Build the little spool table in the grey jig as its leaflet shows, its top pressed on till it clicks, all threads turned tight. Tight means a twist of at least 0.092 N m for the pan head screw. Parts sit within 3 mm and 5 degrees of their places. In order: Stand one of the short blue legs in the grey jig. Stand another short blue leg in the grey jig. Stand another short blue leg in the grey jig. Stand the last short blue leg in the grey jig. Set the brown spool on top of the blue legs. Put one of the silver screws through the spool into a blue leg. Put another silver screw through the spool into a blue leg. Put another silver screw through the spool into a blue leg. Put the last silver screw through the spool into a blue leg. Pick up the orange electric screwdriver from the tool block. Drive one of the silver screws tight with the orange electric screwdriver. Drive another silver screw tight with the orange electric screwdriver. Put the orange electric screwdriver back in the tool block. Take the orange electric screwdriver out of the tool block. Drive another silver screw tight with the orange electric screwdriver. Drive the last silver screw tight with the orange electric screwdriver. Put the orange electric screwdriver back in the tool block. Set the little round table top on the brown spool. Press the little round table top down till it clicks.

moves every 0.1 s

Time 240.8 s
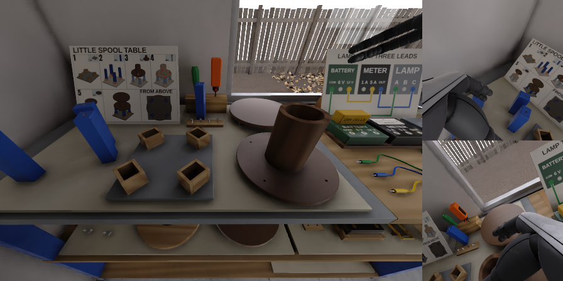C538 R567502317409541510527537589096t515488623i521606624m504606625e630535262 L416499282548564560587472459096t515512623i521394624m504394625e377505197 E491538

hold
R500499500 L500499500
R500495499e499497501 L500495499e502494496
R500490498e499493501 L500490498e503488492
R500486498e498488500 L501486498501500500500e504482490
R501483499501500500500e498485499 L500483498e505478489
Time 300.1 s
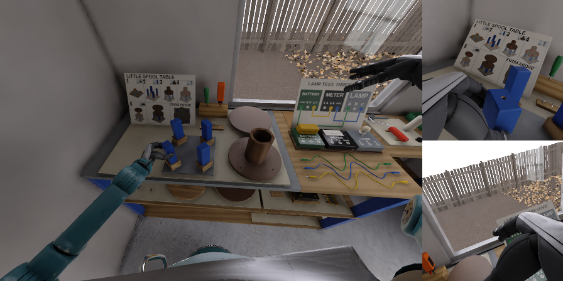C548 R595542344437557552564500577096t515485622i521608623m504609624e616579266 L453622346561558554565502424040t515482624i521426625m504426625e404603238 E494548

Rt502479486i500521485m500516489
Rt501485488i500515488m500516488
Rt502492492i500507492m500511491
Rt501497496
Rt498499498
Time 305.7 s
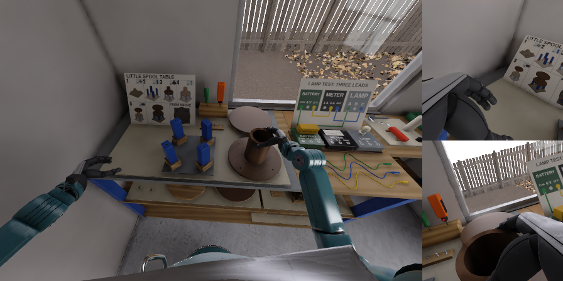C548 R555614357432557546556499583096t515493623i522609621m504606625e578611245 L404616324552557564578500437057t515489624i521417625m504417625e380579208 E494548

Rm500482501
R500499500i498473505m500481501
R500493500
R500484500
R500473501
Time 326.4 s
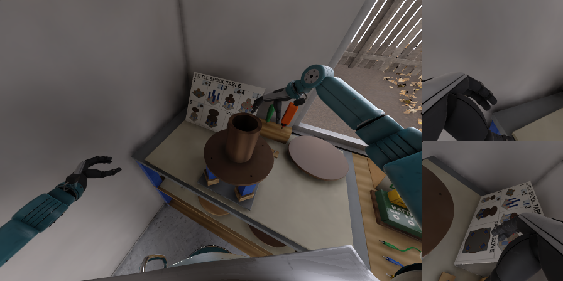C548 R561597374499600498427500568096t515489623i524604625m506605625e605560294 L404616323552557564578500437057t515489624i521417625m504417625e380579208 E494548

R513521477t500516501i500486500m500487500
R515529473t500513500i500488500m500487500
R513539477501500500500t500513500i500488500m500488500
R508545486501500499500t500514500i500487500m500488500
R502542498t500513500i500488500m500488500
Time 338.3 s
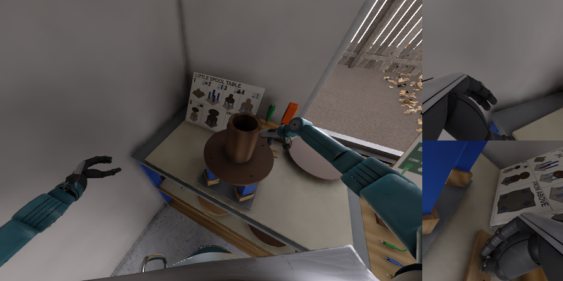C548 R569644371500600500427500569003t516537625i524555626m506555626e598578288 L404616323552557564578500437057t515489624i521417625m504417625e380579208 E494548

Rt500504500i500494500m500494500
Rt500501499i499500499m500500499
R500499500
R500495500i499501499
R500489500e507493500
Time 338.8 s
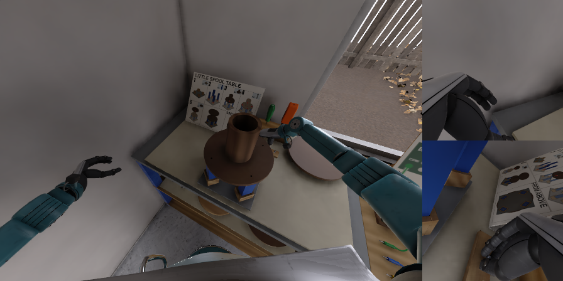C548 R569643371500600500427500569002t516538624i524555625m506555625e599578288 L404616323552557564578500437057t515489624i521417625m504417625e380579208 E494548

R500482500
R499475500
R498463499
R497452498
R494446496500501500500
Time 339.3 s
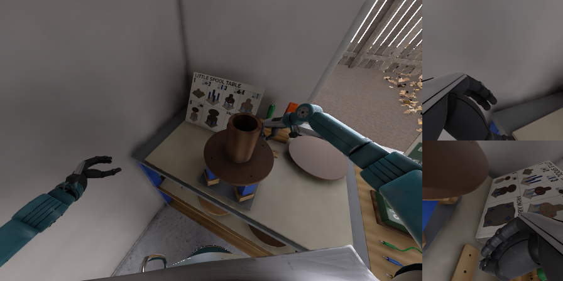C548 R568624370500600500427500569002t515538624i524555625m506555625e605572287 L404616324552557564578500437057t515489624i521417625m504417625e380579208 E494548

R491445494500502500500
R489444493500503500500
R488444493499503501500
R488445492499502501500
R488445492499502500500e504478506
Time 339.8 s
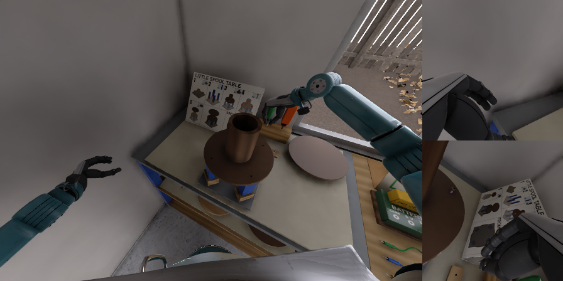C548 R562595366500600500431500572002t515538624i524555625m506555625e611562288 L404616323552557564578500437057t515489624i521417625m504417625e380579208 E494548

R488444492500503500500
R487444492500503500500
R485446491500503500500
R483447490500503500500
R478450486499504500500
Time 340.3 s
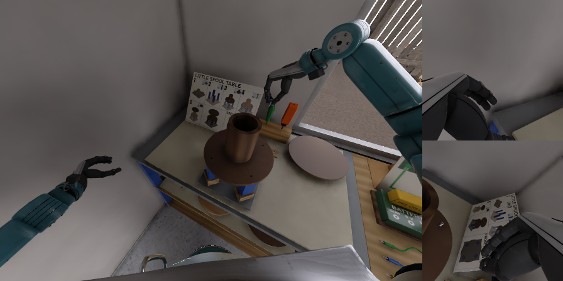C548 R554566361500600500435500576002t515538624i524555625m506555625e610551293 L404616324551557564578500437057t515489624i521417625m504417625e380579208 E494548

R472454482499506500500
R466462478500508500500
R461469475500509500500
R457478472500509501500
R454487470500510501500t499500500e478487515
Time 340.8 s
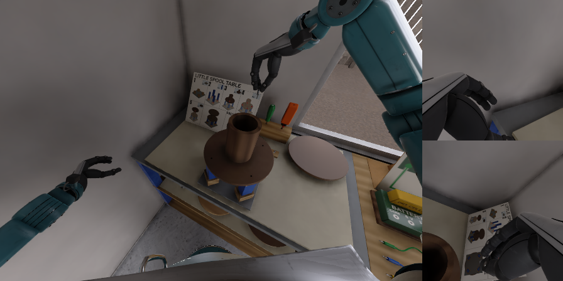C548 R534549348500600500448500585002t515538624i524555625m506555625e601543300 L404616324551557564578500437057t515489624i521417625m504417625e380579208 E494548

R452496469500510500500
R452502469499510500500
R453511470499510501500t500501500e471489514
R456520472500510501500e474487511
R463531475500508500500e479492508
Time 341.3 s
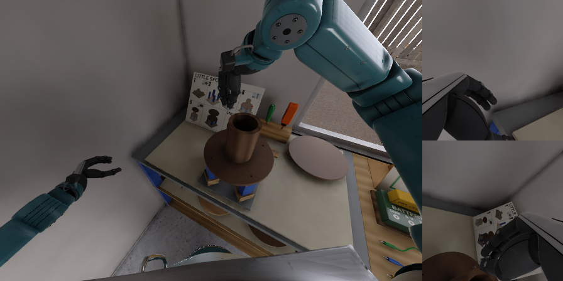C548 R512553334500600500463500593002t515538624i524555625m506555625e587537308 L404616323551557564578500437057t515489624i521417625m504417625e380579208 E494548

R469541479500507500500e479506507
R478549486500505501500
R485554491499503501500
R492555494499502500500
R496553496
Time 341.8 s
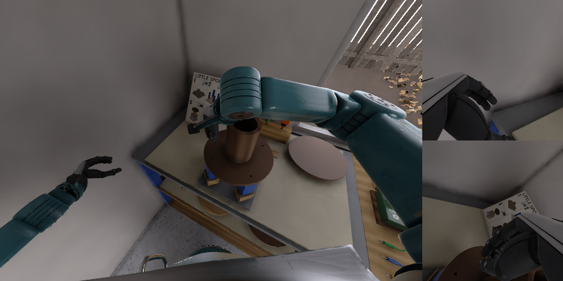C548 R501582327500600500471500596002t515538624i524555625m506555625e580547310 L404617324551557564578500437057t515489624i521417625m504417625e380580208 E494548

R498545498
R499536500e504518496
R500529500e503512497
R500522500t501501500
R500512500
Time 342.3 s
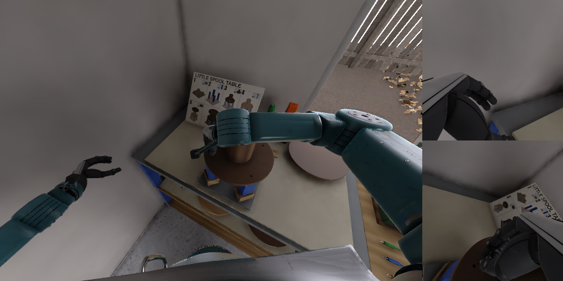C548 R500597326500600500471500596002t515538624i524555625m506555625e581556308 L404616323551557564578500437057t515489624i521417625m504417625e380579208 E494548

hold
hold
Rt500501500
hold
R500501500499500501500
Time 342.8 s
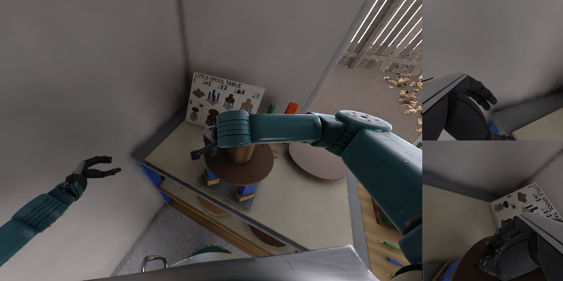C548 R500598326500600500471500596002t515538624i524555625m506555625e581557307 L404616323552557564578500437057t515489624i521417625m504417625e380579208 E494548

R500503499497500501500
R500504498495500501500
R500504497494500501500
R500504499495500501500
R500503500
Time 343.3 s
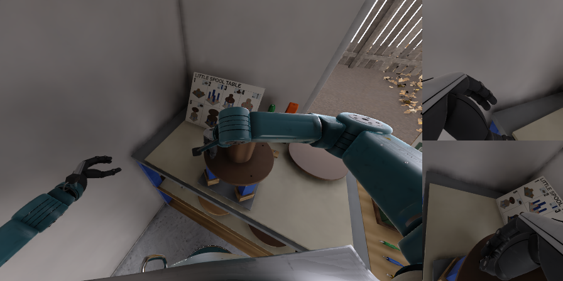C548 R500600325498600491471508595002t515538625i524555625m506555625e582558307 L404616323552557564578500437057t515489624i521417625m504417625e380579208 E494548

R501502501
R501503502
R501504502
R500505500
R500505500
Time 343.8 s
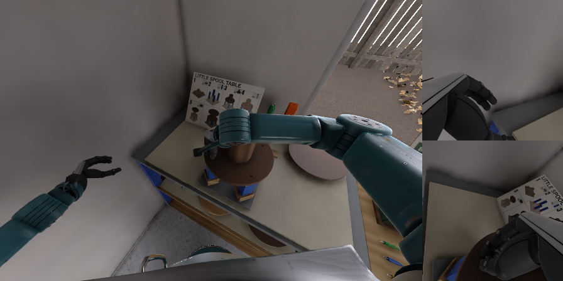C548 R501602326498600491470508595002t515538625i524555625m506555625e582559306 L404616323552557564578500437057t515489624i521417625m504417625e380579208 E494548

hold
hold
hold
R500503500
R500506500
R500505500t500501500
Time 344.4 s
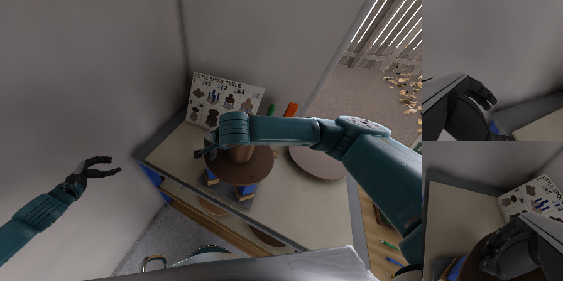C548 R501603326498600491470508595002t515538625i524555625m506555625e582560306 L404616323552557564578500437057t515489624i521417625m504417625e380579208 E494548

Rt500499500i500501500m500501500
Rt500498500i500502500m500502500
Rt500497500i500503500m500503500
Rt500497500i500503500m500503500
Rt500495500i500506500m500506500
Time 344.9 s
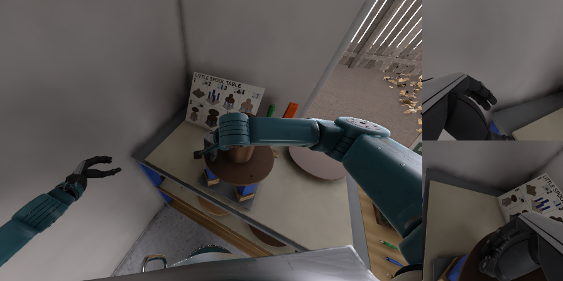C548 R501604326498600491470508595007t515535625i524558625m506558625e582560306 L404616323552557564578500437057t515489624i521417625m504417625e380579208 E494548

hold
hold
hold
R500498500
R500490500
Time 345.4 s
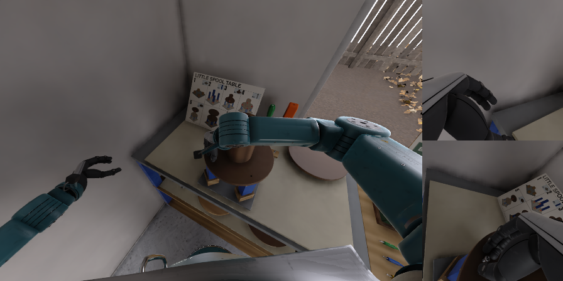C548 R501603326498600491471508595016t515531625i524562625m506563625e582560306 L404616323552557564578500437057t515489624i521417625m504417625e380579208 E494548

R500480500
R500471500
R501464500
R502455501e498472507
R503448502
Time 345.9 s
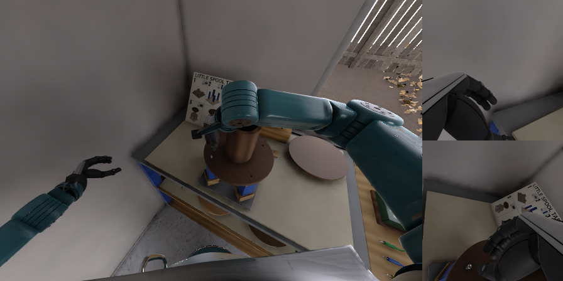C548 R501584326498600492470507595016t515531625i524563625m506563625e582551308 L404616323552557564578500437057t515489624i521417625m504417625e380579208 E494548

R507445504500499500500
R511445506500497500500
R520449510500496500500
R528454515501495500500
R536464520501493500500
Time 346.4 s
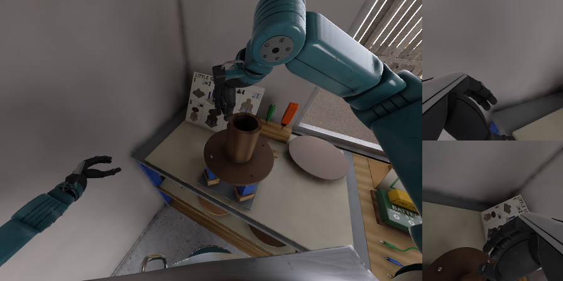C548 R511557331498600493464506593016t515531625i524563625m506563625e587537308 L404616323552557564578500437057t515489624i521417625m504417625e380579208 E494548

R542473523501491500500
R547483525502491500500
R550491527502491500500
R551497527502490500500e532505479
R551500527502490500500e527503480
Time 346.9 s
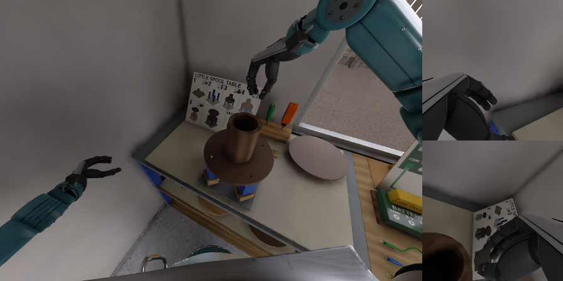C548 R537551345499600495448504586016t515531625i524563625m506563625e604537299 L404616323552557564578500437057t515489624i521417625m504417625e380579208 E494548

R550501527502490499500e522503482
R550503527502490499500e517504485
R550508527502490500500e514506487
R548514526502490500500e510507491
R544523524502491500500e508509492
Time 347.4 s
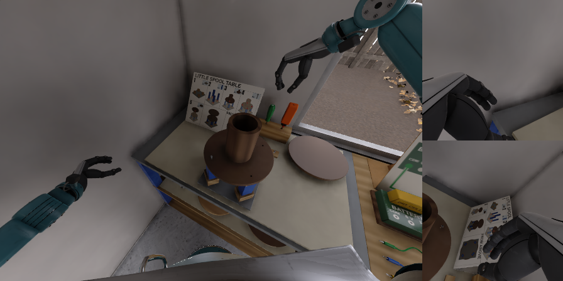C548 R563555359499600498434501575016t515531625i524563625m506563625e613540291 L404616323552557564578500437057t515489624i521417625m504417625e380579208 E494548

R539533521502492500500e507512492
R531543516502494499500e506515492
R523551512501496499500e505518492
R513555508e504519492
R507556504500498500500
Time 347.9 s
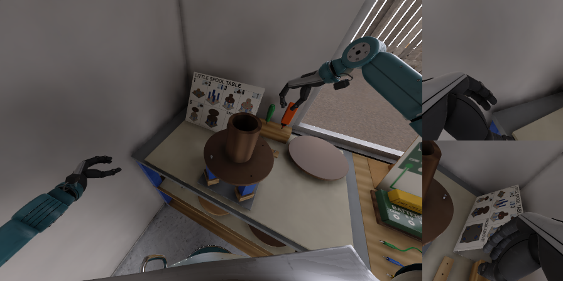C548 R575580366500600499428500569016t515531625i524563625m506563625e616548287 L404616323552557564578500437057t515489624i521417625m504417625e380579208 E494548

R504557502
R503557501
R501557501
R500557500
R499558500
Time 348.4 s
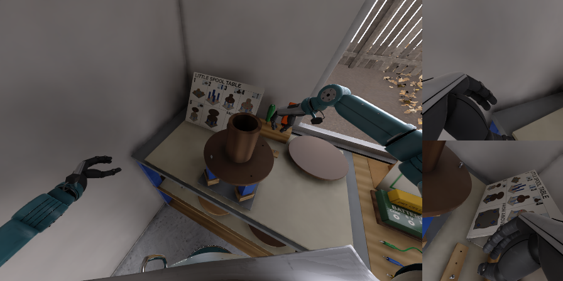C548 R576611367500600499427500569016t515531625i524563625m506563625e615560284 L404616323552557564578500437057t515489624i521417625m504417625e380579208 E494548

R500557500
R500555500e489519501
R500551500
R500541500
R499529499
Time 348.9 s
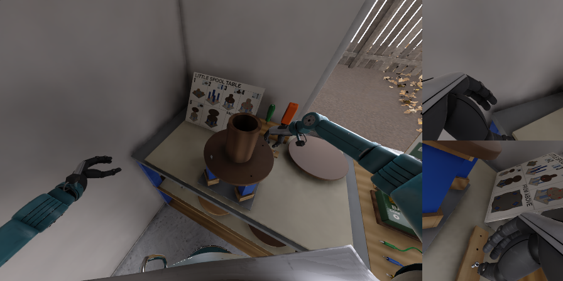C548 R576637367500600499427500568016t515531625i524563625m506563625e609570285 L404616323551558564578500437057t515489624i521417625m504417625e380579208 E494548

R500514500
hold
hold
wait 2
R500505500501500500500
R500511500
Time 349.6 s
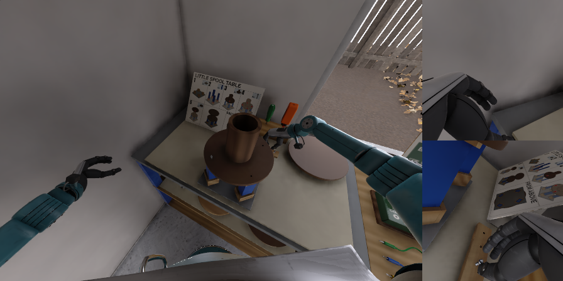C548 R576640367500600500427500569016t515531625i524563625m506563625e607572285 L404616324552557564578500437057t515489624i521417625m504417625e380579208 E494548

R500513499
R500511500
R500507500
hold
R500500500
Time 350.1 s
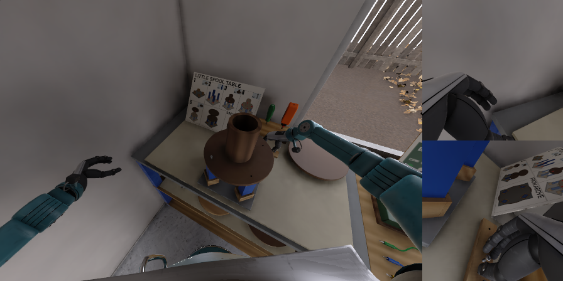C548 R576644367500600500427499569016t515531625i524563625m506563625e606574285 L404616323552557564578500437057t515489624i521417625m504417625e380579208 E494548

Rt500504500i500497500m500498500
Rt500506500i500495500m500496500
Rt500506500i500495500m500496500
Rt500506500i500495500m500495500
Rt500505500i500495500m500495500
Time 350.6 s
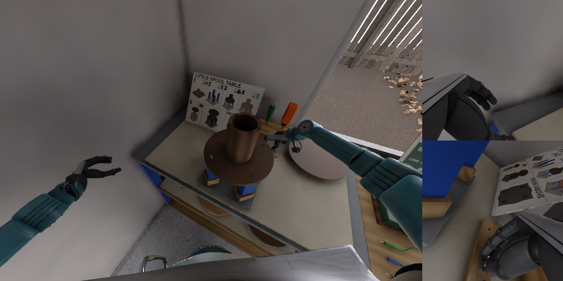C548 R576644367500600500427500569004t515538625i524557626m506558625e606574285 L404616323552557564578500437057t515489624i521417625m504417625e380579208 E494548

Rt500505500i500494500m500495500
Rt500500499m501500500
Rt500503499i500499499m500500499
hold
R500495500i500502499
